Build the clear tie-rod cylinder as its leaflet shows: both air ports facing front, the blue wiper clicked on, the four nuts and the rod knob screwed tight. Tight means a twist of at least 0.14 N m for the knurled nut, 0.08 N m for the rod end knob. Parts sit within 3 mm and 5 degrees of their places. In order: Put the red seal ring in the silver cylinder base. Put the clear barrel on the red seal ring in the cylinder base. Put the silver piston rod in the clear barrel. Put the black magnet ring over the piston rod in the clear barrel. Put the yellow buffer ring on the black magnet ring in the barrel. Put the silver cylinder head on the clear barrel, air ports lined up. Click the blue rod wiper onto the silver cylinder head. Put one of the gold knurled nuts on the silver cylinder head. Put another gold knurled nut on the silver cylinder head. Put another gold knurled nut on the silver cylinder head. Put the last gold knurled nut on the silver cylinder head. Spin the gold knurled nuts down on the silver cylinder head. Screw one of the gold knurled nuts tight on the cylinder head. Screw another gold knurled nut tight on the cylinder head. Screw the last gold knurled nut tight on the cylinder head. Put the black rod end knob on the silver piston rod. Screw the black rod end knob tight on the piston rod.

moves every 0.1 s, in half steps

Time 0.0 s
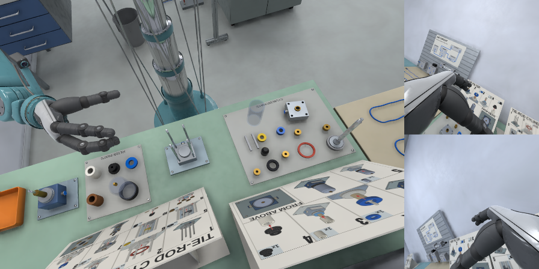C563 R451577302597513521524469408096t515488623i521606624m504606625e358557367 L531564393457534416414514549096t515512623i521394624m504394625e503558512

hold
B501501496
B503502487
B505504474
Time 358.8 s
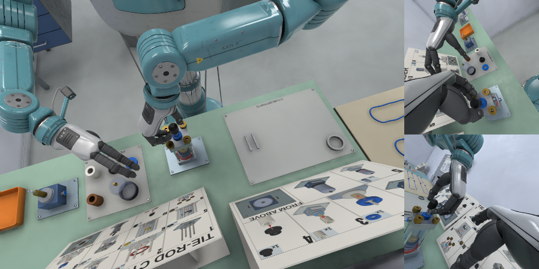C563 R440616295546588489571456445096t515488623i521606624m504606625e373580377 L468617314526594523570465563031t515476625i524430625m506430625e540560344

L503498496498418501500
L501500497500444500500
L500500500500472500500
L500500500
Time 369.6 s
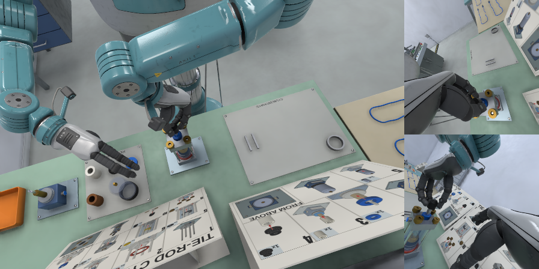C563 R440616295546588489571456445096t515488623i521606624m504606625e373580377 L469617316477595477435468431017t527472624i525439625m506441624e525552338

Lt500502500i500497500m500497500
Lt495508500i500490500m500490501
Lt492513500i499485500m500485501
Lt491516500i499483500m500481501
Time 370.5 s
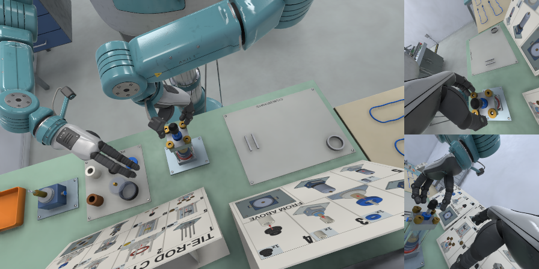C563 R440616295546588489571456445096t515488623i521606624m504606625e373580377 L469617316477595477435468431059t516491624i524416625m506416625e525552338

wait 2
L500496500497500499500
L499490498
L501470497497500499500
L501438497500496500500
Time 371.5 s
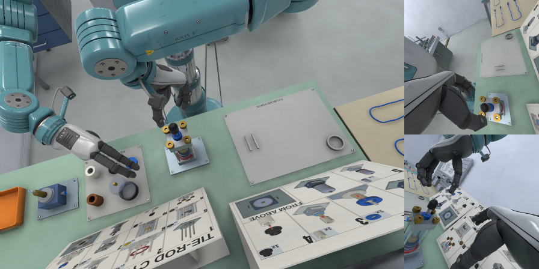C563 R439616295546588489571456445096t515488623i521606624m504606625e373580377 L471603318486596476451472417059t515491624i524416625m506416625e527544336

L521488516515442490500
L521490516513442491500
L521492519513442491500
L521492519513442491500
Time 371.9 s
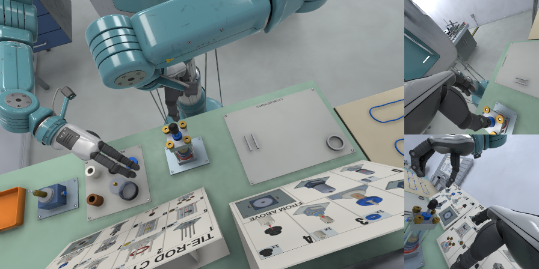C563 R440616295546588489571456445096t515488623i521606624m504606625e373580377 L476600322501599483488484402059t515491624i524416625m506416625e531545336

L521492516515442490500
L521492516515442490500
L523492515515442490500
L521490516513444491500e545498513
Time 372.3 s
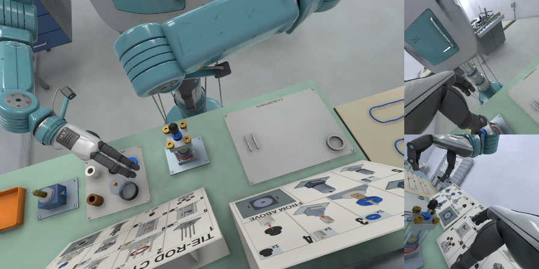C563 R440616295546588489571456445096t515488623i521606624m504606625e373580377 L481599326512599497529493405059t515491624i524416625m506416625e538546339

L524492517513444491500e548496516
L524492517513442491500
L523492515513442491500
L523492515515442490500
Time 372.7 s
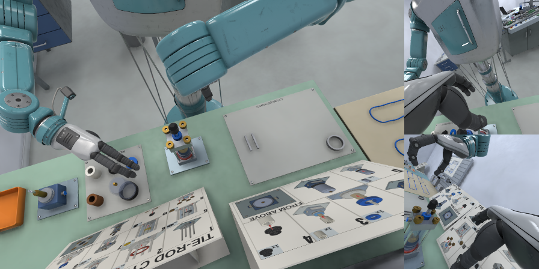C563 R440616295546588489571456445096t515488623i521606624m504606625e373580377 L486597330517598512565498424059t515491624i524416625m506416625e549546343

L522490513513444491500
L522492513512448492500
L520494513511458495500
L513496509509470496500
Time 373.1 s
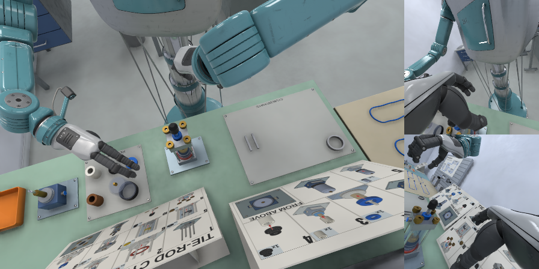C563 R440616295546588489571456445096t515488623i521606624m504606625e373580377 L491595333515595527588499453059t515491624i524416625m506416625e559546348

L506498504505484497500
L503500501502494499500
L500500500500498500500
hold
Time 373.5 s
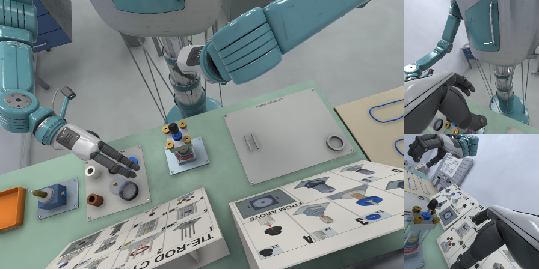C563 R440616295546588489571456445096t515488623i521606624m504606625e373580377 L491595334514594530591499460059t515491624i524416625m506416625e561546350

L500500500
hold
hold
hold
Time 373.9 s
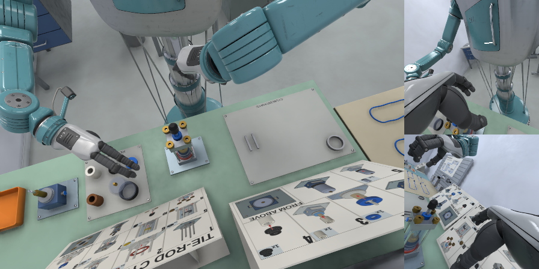C563 R440616295546588489571456445096t515488623i521606624m504606625e373580377 L491595334514594530591499460059t515491624i524416625m506416625e561546350

hold
hold
hold
hold
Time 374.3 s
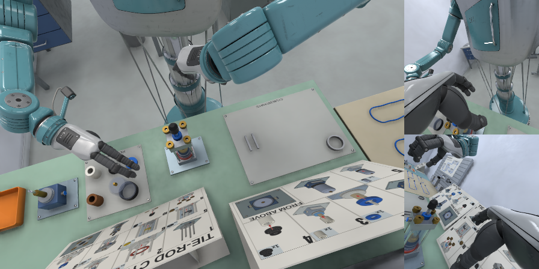C563 R440616295546588489571456445096t515488623i521606624m504606625e373580377 L491595334514594530591499460059t515491624i524416625m506416625e561546350

done
